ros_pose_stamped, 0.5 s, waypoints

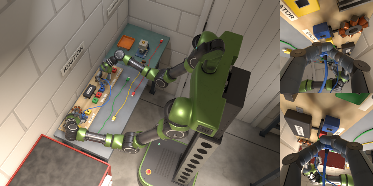R 663 -115 79, -3 68 -73, -93 -29 -24, 1, tips 0 -11 144, 12 -3 141, -12 17 147. L 667 176 81, -4 -68 -73, 92 -31 24, 0, tips 0 9 143, 12 3 142, -12 -19 147. Base. Camera 88 824 1631, 16 -52 -84, -92 -38 6
right_pose: {position: {x: 0.6634, y: -0.1151, z: 0.0793}, orientation: {x: -0.775, y: 0.514, z: 0.216, w: 0.297}}
right_gripper: {position: 0.0009}
right_thumb: {thumb_x: 0.0000, thumb_y: -0.0112, thumb_z: 0.1442}
right_index: {index_x: 0.0115, index_y: -0.0033, index_z: 0.1415}
right_middle: {middle_x: -0.0115, middle_y: 0.0169, middle_z: 0.1466}
left_pose: {position: {x: 0.6667, y: 0.1757, z: 0.0809}, orientation: {x: 0.778, y: 0.510, z: -0.218, w: 0.295}}
left_gripper: {position: 0.0002}
left_thumb: {thumb_x: 0.0000, thumb_y: 0.0094, thumb_z: 0.1434}
left_index: {index_x: 0.0115, index_y: 0.0030, index_z: 0.1418}
left_middle: {middle_x: -0.0115, middle_y: -0.0187, middle_z: 0.1469}
base: {forward: 0.0000, left: 0.0000, turn_left: 0.000}

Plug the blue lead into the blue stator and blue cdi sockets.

right_pose: {position: {x: 0.6660, y: -0.1152, z: 0.0720}, orientation: {x: -0.778, y: 0.508, z: 0.223, w: 0.296}}
right_gripper: {position: 0.0000}
right_thumb: {thumb_x: 0.0000, thumb_y: -0.0011, thumb_z: 0.1403}
right_index: {index_x: 0.0115, index_y: -0.0048, index_z: 0.1404}
right_middle: {middle_x: -0.0115, middle_y: -0.0041, middle_z: 0.1372}
left_pose: {position: {x: 0.6710, y: 0.1748, z: 0.0732}, orientation: {x: 0.783, y: 0.500, z: -0.236, w: 0.284}}
left_gripper: {position: 0.0000}
left_thumb: {thumb_x: 0.0000, thumb_y: -0.0007, thumb_z: 0.1394}
left_index: {index_x: 0.0115, index_y: 0.0051, index_z: 0.1408}
left_middle: {middle_x: -0.0115, middle_y: 0.0012, middle_z: 0.1390}
